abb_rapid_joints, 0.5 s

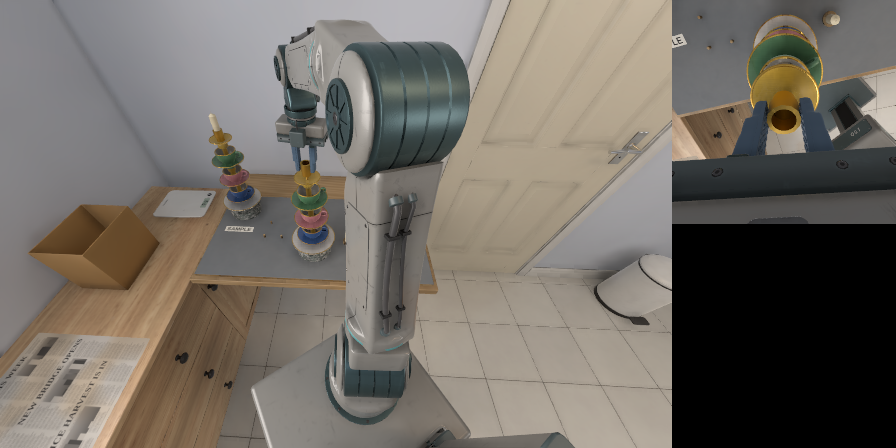R joints 33 9 22 96 -3 76 -147, 492 -100 1188, 0 1 -100, -68 -73 -1, 28. Torso joints 543. Base. Head -31 48. Camera -9 109 1554, 58 -35 -74, -52 -86 0
MoveAbsJ [32.6,9.5,21.9,95.8,-2.8,75.6,-147.4], vmax, fine, tool0;
g_MoveTo 28.3;
Set_torso [543.3];
Set_base [0.0,0.0,0.0];
Set_head [-31.0,47.6];

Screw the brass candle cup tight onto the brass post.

MoveAbsJ [32.7,9.7,21.8,97.4,-2.9,73.9,-147.4], vmax, fine, tool0;
g_MoveTo 18.6;
Set_head [-30.9,47.6];
